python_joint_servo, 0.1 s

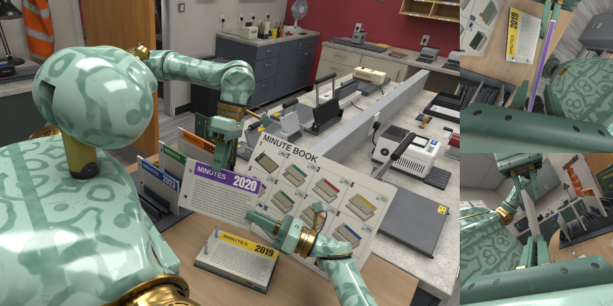R joints 71 33 -85 84 -30 81 -107, 407 0 199, -46 88 14, 80 48 -36, 6. L joints 122 35 -99 102 -83 109 -28, 381 108 290, -29 -17 -94, -81 -48 34, 32. Torso joints 367. Base. Camera -22 -406 715, 55 66 -51, 79 -60 8
right.servo_j([1.232, 0.574, -1.478, 1.465, -0.525, 1.407, -1.860])
right.gripper.move(0.006)
left.servo_j([2.135, 0.607, -1.728, 1.787, -1.440, 1.894, -0.481])
left.gripper.move(0.032)
torso.move(0.367)
base.move(0.000, 0.000, 0.000)

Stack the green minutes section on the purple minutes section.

right.servo_j([1.229, 0.605, -1.513, 1.435, -0.520, 1.443, -1.793])
right.gripper.move(0.000)
left.servo_j([2.189, 0.633, -1.750, 1.743, -1.475, 1.989, -0.609])
